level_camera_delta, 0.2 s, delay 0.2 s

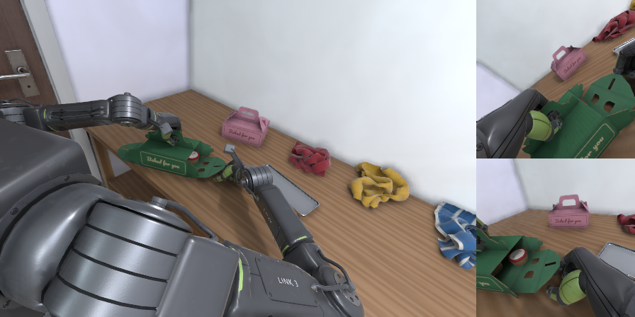R 1 525 580, -64 73 25, 37 1 93, 12, tips 15 27 125, 15 66 125, 6 43 75, -10 40 66, -21 39 60. L -158 455 645, 9 97 21, -48 23 -85, 0, tips 16 -43 122, 17 -55 124, 4 -51 125, -12 -49 120, -28 -52 109. Base. Camera 540, 8 61 79, 99 -12 0

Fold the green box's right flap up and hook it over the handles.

R507494515501490503501t500500500i500500500m500500500r499500499l500500501 L500501499500500500500t496476487i503516492m501514491r500501499l500500500 B500500500
